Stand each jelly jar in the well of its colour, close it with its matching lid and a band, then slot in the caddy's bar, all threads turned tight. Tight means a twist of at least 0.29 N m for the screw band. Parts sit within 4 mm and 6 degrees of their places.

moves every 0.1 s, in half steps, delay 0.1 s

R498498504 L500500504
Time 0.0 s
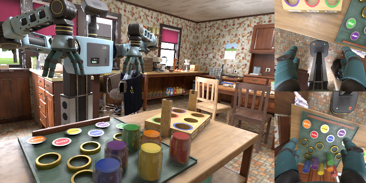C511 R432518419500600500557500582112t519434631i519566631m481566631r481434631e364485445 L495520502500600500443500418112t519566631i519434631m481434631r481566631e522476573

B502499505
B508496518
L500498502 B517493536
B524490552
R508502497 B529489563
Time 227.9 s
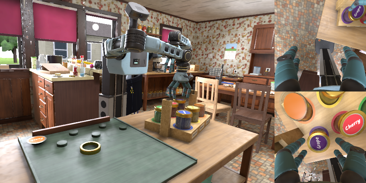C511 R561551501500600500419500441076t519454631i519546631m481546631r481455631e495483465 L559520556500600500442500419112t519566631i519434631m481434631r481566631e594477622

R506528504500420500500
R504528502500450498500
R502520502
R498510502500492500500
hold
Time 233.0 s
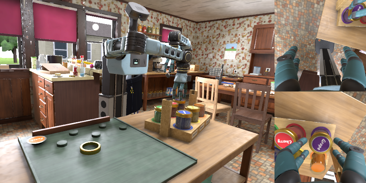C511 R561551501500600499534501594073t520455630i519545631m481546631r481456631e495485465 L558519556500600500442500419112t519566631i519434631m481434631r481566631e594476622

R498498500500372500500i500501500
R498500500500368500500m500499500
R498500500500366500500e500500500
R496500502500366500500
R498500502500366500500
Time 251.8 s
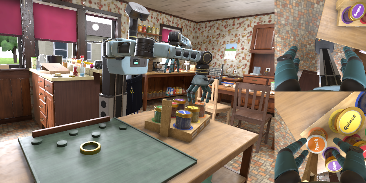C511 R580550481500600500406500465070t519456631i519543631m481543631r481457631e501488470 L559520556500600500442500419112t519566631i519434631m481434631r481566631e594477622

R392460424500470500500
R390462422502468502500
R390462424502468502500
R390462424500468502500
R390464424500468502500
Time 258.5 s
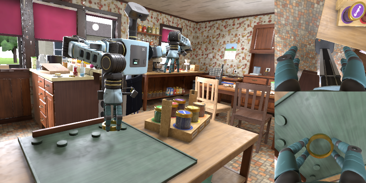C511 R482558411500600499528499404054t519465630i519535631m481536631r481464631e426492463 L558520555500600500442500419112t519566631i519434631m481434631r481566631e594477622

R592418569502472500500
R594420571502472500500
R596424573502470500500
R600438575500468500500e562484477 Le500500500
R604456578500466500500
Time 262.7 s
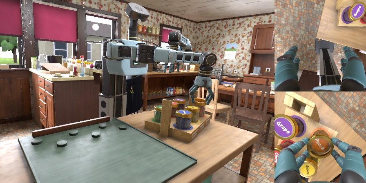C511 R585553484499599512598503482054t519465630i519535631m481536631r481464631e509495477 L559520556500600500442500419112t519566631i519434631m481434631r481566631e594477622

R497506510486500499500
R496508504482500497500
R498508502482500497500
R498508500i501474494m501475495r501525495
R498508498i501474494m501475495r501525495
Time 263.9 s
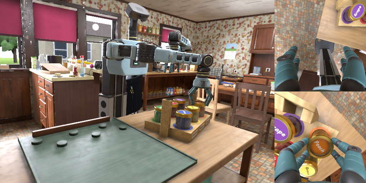C511 R585555485500600500598500482054t519465630i519535631m481536631r481464631e509495477 L559520556500600500442500419112t519566631i519434631m481434631r481566631e594477622

R496504500500548500500i501475494m501475495r501525495
R496506500500582500500i501475494m501475495r501525495
R498506500500610500500i501475494m501475495r501525495
R498504500500626500500i502475494m502475495r502525495
R498504500500634500500i502475494m502475495r502525495
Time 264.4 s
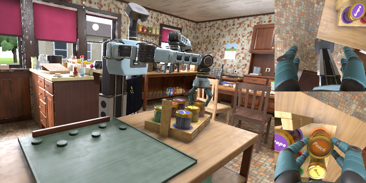C511 R585555485500600500577500437054t519465630i519535631m481536631r481464631e509495477 L559520556500600500442500419112t519566631i519434631m481434631r481566631e594477622

R498504500500636500500i502475494m502475495r502525495
R498506500500636500500i502475494m502475495r502525495
R498504500500636500500i502475494m502475495r502525495
R498504500500636500500i502475494m502475495r502525495
R498504500500636500500i502475494m502475495r502525495
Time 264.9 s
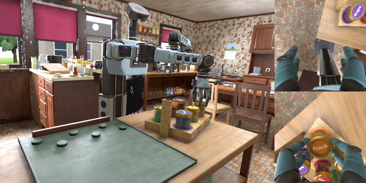C511 R585556485500600500488500401054t519465630i519535631m481536631r481464631e509496477 L558520556500600500442500419112t519566631i519434631m481434631r481566631e594477622

R498506500500636500500i502475494m502475495r502525495
R498506500500636500500i502475494m502475495r502525495
R498504500500636500500i502475494m502475495r502525495
R498504500500634500500i502475494m502475495r502525495
R498504500500634500500i502475494m502475495r502525495
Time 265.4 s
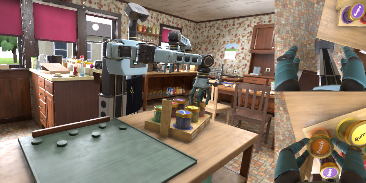C511 R585556485500600500410500457054t519465630i519535631m481536631r481464631e509496477 L558520556500600500442500419112t519566631i519434631m481434631r481566631e594477622

R498506500500636500500i502475494m502475495r502525495e500498502
R498506500500636500500i502475494m502475495r502525495
R498506500500636500500i502475494m502475495r502525495
R498506500500636500500i502475494m502475494r502525494
R498504500500636500500i502475494m502475494r502525494
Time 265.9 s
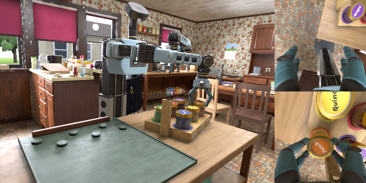C511 R585556485500600500415500552054t519465630i519535631m481536631r481464631e509495477 L558520556500600500442500419112t519566631i519434631m481434631r481566631e594476622

R498504500500636500500i502475494m502475494r502525494
R498504500500636500500i502475494m502475495r502525495
R498504500500636500500i502475494m502475495r502525495
R496506500500636500500i502475494m502475495r502525495
R496506500500636500500i502475494m502475495r502525495
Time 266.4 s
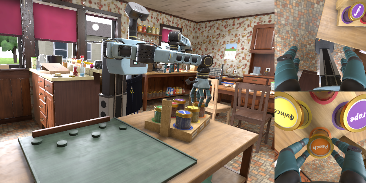C511 R585556485500600500489500599054t519465630i519535631m481536631r481464631e509496477 L558520556500600500442500419112t519566631i519434631m481434631r481566631e594477622

R498504500500636500500i502475494m502475495r502525495
R498504500500632500500i502475494m502475495r502525495
R498504500500614500500i502475494m502475495r502525495
R496504498500588500500t499515498i502475494m502475495r502525495
R496504498500554500500i502475494m502475495r502525495
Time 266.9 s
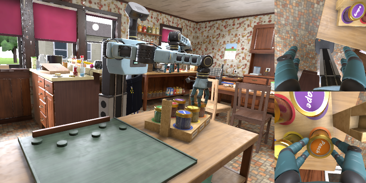C511 R585556485500600500580500560054t519465630i519535631m481536631r481464631e509496477 L559520556500600500442500419112t519566631i519434631m481434631r481566631e594476622

Ri502475494m502475495r502525495
Ri502475494m502475494r502525494
Ri502475494m502475495r502525495
Ri502475494m502475495r502525495
Rt499511499i502481497m502481497r502519497
R498500498t500504499i501494499m501493499r501506499
R498496498t500499500i500501500m500501500r500499500
R500484496500494500500t500497500i500503500m500503500r500497500
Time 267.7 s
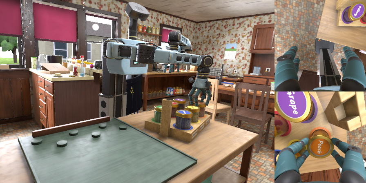C511 R585556485500600500589500546055t519464630i519536631m481537631r481463631e509496477 L559520556500600500442500419112t519566631i519434631m481434631r481566631e594476622

R500472494500484500500t500495500i500505500m500505500r500495500
R499466492500458500500t500490500i500510500m500509500r500490500
R497470492500432500500t499490500i500509500m500507500r500493500
R498480494500404500500t499495500i500505500m500504500
R498490498500386500500
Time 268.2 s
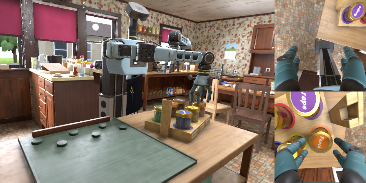C511 R585552484500600500577500563073t519455631i519544631m481545631r481455631e509494477 L559520556500600500442500419112t519566631i519434631m481434631r481566631e594476622

R498496500500374500500
R496500502500370500500t500501501
R496500502500370500500
R496500502500370500500
R498498500500370500500
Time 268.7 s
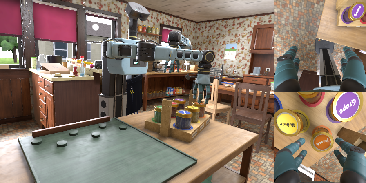C511 R585550484500600500488500599076t518454631i519546631m481546631r481454631e509493477 L559520556500600500442500419112t519566631i519434631m481434631r481566631e594476622

R498498500500368500500
R498498500500368500500
R496502502500372500500
R496510504500382498500
R497520508500400498500
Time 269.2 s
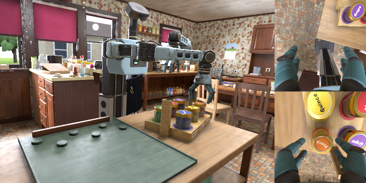C511 R585551484499600500411499546076t518454631i519546631m481546631r481454631e509493477 L559520556500600500442500419112t519566631i519434631m481434631r481566631e594476622

R497528508500428498500
R497528508500456500500
R496520506500478500500
hold
hold
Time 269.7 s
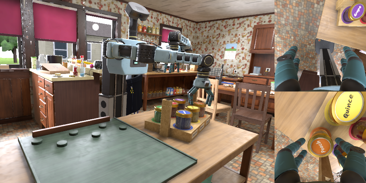C511 R585556485500600500400500505076t518454631i519546631m481546631r481454631e509496477 L559520556500600500442500419112t519566631i519434631m481434631r481566631e594476622

hold
Rt500505500i500494500m500494500r500506500
R496498500500502500500t500511500i500488500m500488500r500512500
R496498500500504500500t500511500i500488500m500488500r500512500
R496498500500506500500t500511500i500488500m500488500r500512500
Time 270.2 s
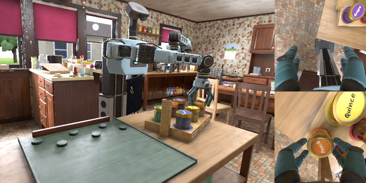C511 R585556485500600500400500505062t518461631i519539631m481539631r481461631e509496477 L559520556500600500442500419112t519566631i519434631m481434631r481566631e594476622

R498500500500506500500t500505499i500491499m500491499r500508499
R498504500500506500500t500519496i500471493m500471493r500529493
R496510500500506500500t500532490i500453481m500453481r500546481
R496514500500506500500t500535488i500448476m500448476r500550476
R496518500500506500500m500449476
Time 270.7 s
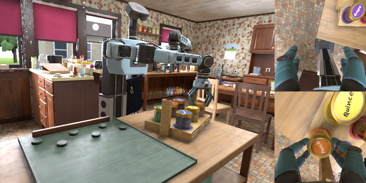C511 R585556485500600500400500510054t519465631i519536631m481535631r481466631e509496477 L558520556500600500442500419112t519566631i519434631m481434631r481566631e594476622

R498520500500506500500
R498522500500510500500
R496522500500522500500m500450476
R496522500500538500500
R498524500500566500500
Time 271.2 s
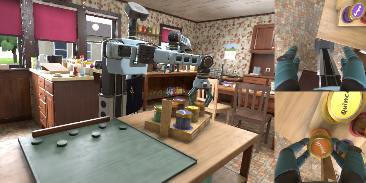C511 R585556485500600500402500518054t519466630i519535631m481535631r481466631e509496477 L558520556500600500442500419112t519566631i519434631m481434631r481566631e594476622

R498524500500588500500
R496524500500604500500
R496524500500610500500
R496522500500612502500
R496524500500614502500
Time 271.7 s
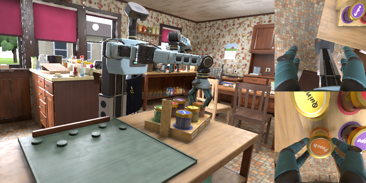C511 R585557485501600500435500576054t519465630i519535631m481535631r481466631e509497477 L558520556500600500442500419112t519566631i519434631m481434631r481566631e594477622

R496524500500614502500
R496522500498610500500
R496524500498598502500
R498524500500584502500
R498524500500574502500
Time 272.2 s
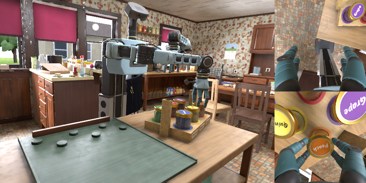C511 R585557485500600500514500599054t519466630i519535631m481535631r481466631e509497477 L558520556500600500442500419112t519566631i519434631m481434631r481566631e594477622

R496524500500570502500
R496524500500570502500
R498524502500570502500
R498524502500572502500
R498524502500572502500
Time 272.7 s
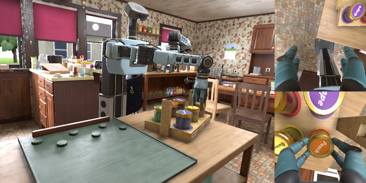C511 R585557485500600500557500582054t519466630i519535631m481535631r481466631e509497477 L558520556500600500442500419112t519566631i519434631m481434631r481566631e594477622

R498524502500572502500
R498526502500566502500
R498524502500546502500
R498524500500526502500
hold
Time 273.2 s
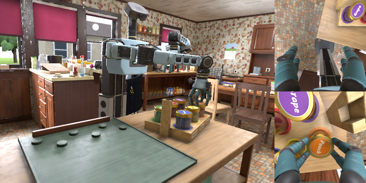C511 R585557485500600500587500549054t519466630i519535631m481535631r481466631e509498478 L558520556500600500442500419112t519566631i519434631m481434631r481566631e594477622

hold
R502502498500500500500
hold
R502502498500500500500
hold
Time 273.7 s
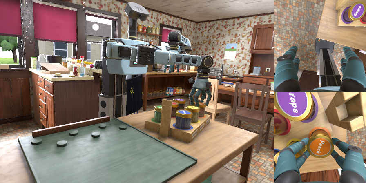C511 R585557485500600500587500549054t519466630i519535631m481535631r481466631e509497477 L559520556500600500442500419112t519566631i519434631m481434631r481566631e594477622

hold
R498502500t499521495i500467490m500467490r500532490
R498500500t500504499i500494499m500494499r500506499
R498496500t500498500i500502500m500502500r500498500
R496490498t500497500i500504500m500504500r500497500
R488474495500496500500t500494500i500506500m500506500r500494500
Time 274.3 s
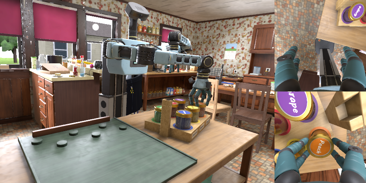C511 R585557485500600500587500549058t520463630i519538631m481537631r481463631e509497477 L559520556500600500442500419112t519566631i519434631m481434631r481566631e594476622

R471458492500492500500t499494500i500506500m500506500r500494500
R439452485500480500500m500504500
R408454477500470500500t499499500i500501500m500501500r500498500
R383466469500462500500
R371480464500460502500i500499500
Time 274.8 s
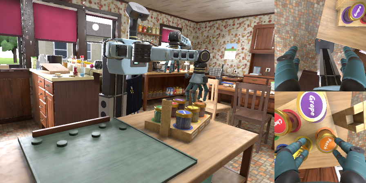C511 R577549483501600500582499557070t519457630i519543631m481542631r481458631e501494469 L559520556500600500442500419112t519566631i519434631m481434631r481566631e594476622

R367494462500458502500t500501500
R365504464502456502500t500500501
R367510464502456502500
R365512464500456504500
R365512464500456504500
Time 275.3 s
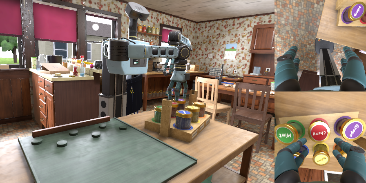C511 R550547475502600500561499579069t518458631i519543631m481542631r481458631e474494456 L558520555500600500442500419112t519566631i519434631m481434631r481566631e594476622

R365512464500456504500
R367510466500456502500
R367512466500456502500
R367516466500456502500
R369520466500456502500
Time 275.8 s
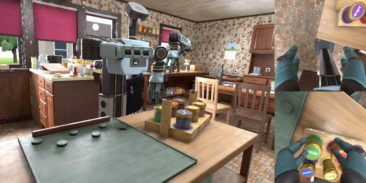C511 R519550466501600500529500596069t518458631i519543631m481542631r481458631e439493457 L558520555500600500442500419112t519566631i519434631m481434631r481566631e594477622

R369524466500456502500
R369526466500456502500
R369526466500456502500
R369526466498458502500e402484578
R369526466498458502500e410486585
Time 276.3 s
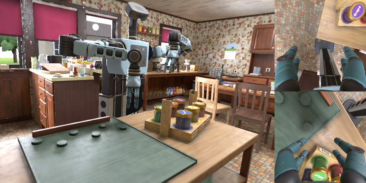C511 R491556458501600501496499600069t518458631i519543631m481542631r481458631e413490472 L558520555500600500442500419112t519566631i519434631m481434631r481566631e594477622

R371526468498458502500
R371526468500456502500
R371526466500456502500
R371526466500456502500e457482573
R371526466498458502500e465486569
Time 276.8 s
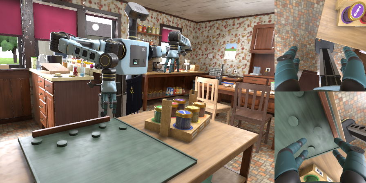C511 R465561452501600501468499595069t518458631i519543631m481542631r481458631e400487487 L558520555500600500442500419112t519566631i519434631m481434631r481566631e594477622

R373526468498458500500e471490562
R377524471498460500500e478492554
R398524476498466500500
R422524482498474502500
R457516489498484502500
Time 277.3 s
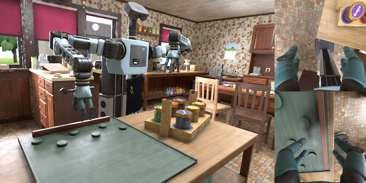C511 R437567444501600500440500580069t518458631i519543631m481542631r481458631e394484501 L558520555500600500442500419112t519566631i519434631m481434631r481566631e594477622

hold
hold
hold
hold
hold
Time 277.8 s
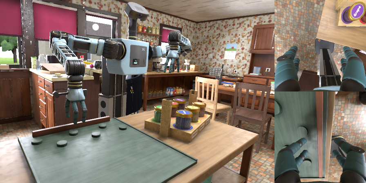C511 R433569443500600500436500577069t518458631i519543631m481542631r481458631e394484501 L558520555500600500442500419112t519566631i519434631m481434631r481566631e594477622

hold
R500498504
hold
R500498504
R500498504
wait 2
Rt500506500i500493501m500493501r500507501
Rt500512500i500487501m500487501r500513501
Rt500512500i500488500m500488500
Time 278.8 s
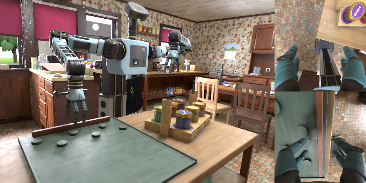C511 R434569443500600500436500577059t518463631i519538631m481537631r481463631e394484501 L558520555500600500442500419112t519566631i519434631m481434631r481566631e594477622

Rt500511500i500488500m500489500r500511500
Rt500505499i500493499m500493499r500507499
Rt500516496i500476493m500476493r500524493
Rt500505499i500493498m500493498r500508498
Rt500514497i500480494m500480494r500520494
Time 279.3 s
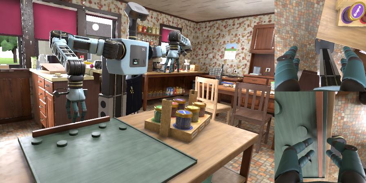C511 R434569443500600500436500577020t518480629i519517628m481516628r481484628e394484501 L558520555500600500442500419112t519566631i519434631m481434631r481566631e594477622

Rt500494502i500509503m500510503r500490503
Rm500510503
hold
Rr500493501
hold
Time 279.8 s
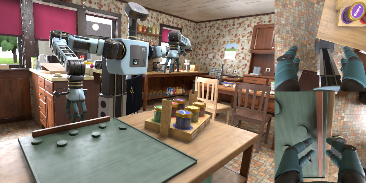C511 R434569443500600500436500577034t518475631i519525631m481525631r481475631e394484501 L558520555500600500442500419112t519566631i519434631m481434631r481566631e594477622

hold
R500500502
R500510502
R500522502
R500532504
R500534504
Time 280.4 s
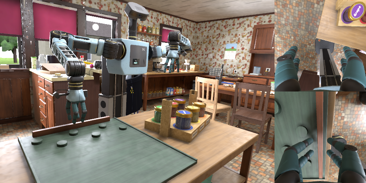C511 R434572443500600500436500577035t518474631i519525631m481525631r481474631e394484500 L558520555500600500442500419112t519566631i519434631m481434631r481566631e594477622

R500530504
R500522502
hold
R498504502
hold
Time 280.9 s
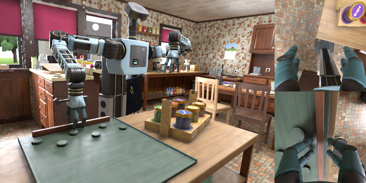C511 R434577443500600500436500577035t518474631i519525631m481525631r481474631e395485498 L558520555500600500442500419112t519566631i519434631m481434631r481566631e594477622

hold
hold
Rt500505500i500495500m500495500r500505500
hold
Rt500505500i500495500r500505500
Rt500505500i500495500m500495500r500505500
